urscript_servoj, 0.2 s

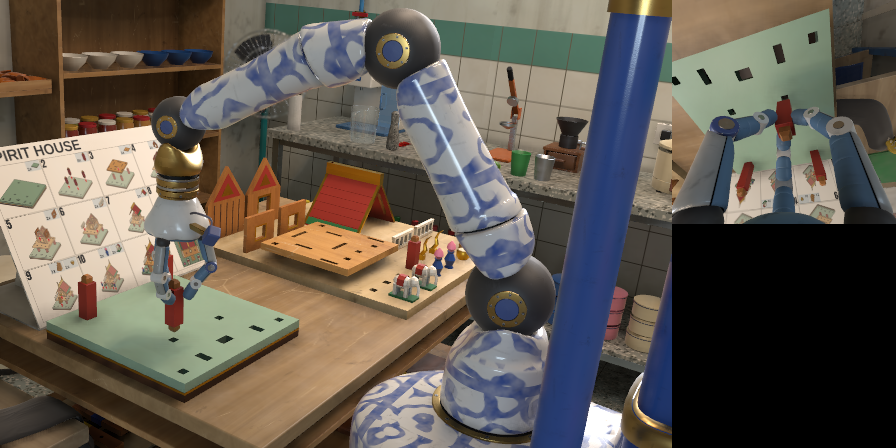R joints -16 25 0 95 0 60 -29, 518 129 111, 1 0 -100, 71 71 1, 19, tips 0 -18 146, 16 9 146, -15 8 146. Torso joints 491. Base. Camera -197 866 555, 49 -81 -30, -84 -54 8
servoj([-0.2776, 0.4342, -0.0012, 1.6587, -0.0050, 1.0388, -0.5083])
rq_move(220)
set_thumb([0.000, -0.018, 0.146])
set_index([0.016, 0.009, 0.146])
set_middle([-0.015, 0.008, 0.146])
set_torso([0.491])
set_base([0.000, 0.000, 0.0000])

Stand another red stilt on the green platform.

servoj([-0.2750, 0.4357, 0.0003, 1.6671, -0.0021, 1.0250, -0.5117])
rq_move(247)
set_thumb([0.000, -0.010, 0.142])
set_index([0.007, 0.002, 0.142])
set_middle([-0.007, 0.002, 0.142])
set_base([0.000, 0.000, 0.0001])
